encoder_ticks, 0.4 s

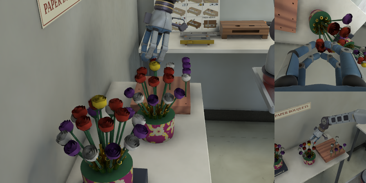R joints -22 15 110 25 36 -107, 798 275 209, 24 37 -90, -40 88 26, 18, tips 18 -18 146, 18 17 145, -18 7 142, -18 -8 142. Torso joints 370. Camera 705 1178 575, 14 -87 -47, -99 -13 -5
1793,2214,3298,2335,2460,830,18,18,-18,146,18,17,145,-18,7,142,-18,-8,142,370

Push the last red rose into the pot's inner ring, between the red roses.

1801,2201,3291,2329,2481,833,22,18,-20,146,18,19,146,-18,9,142,-18,-10,142,370
